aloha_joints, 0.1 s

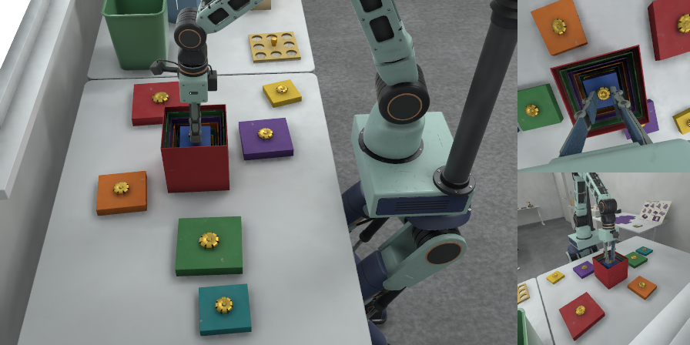R joints 5 19 -1 109 -3 49 -6, 486 -62 941, 5 -5 -100, 3 -100 5, 29. Torso joints 305. Base. Camera 385 997 1857, -3 -70 -71, -100 5 0
[0.088, 0.327, -0.022, 1.911, -0.050, 0.847, -0.106, 0.21, 0.305, 0.000, 0.000, 0.000]

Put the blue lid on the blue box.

[0.089, 0.332, -0.022, 1.914, -0.050, 0.839, -0.107, 0.21, 0.305, 0.000, 0.000, 0.000]
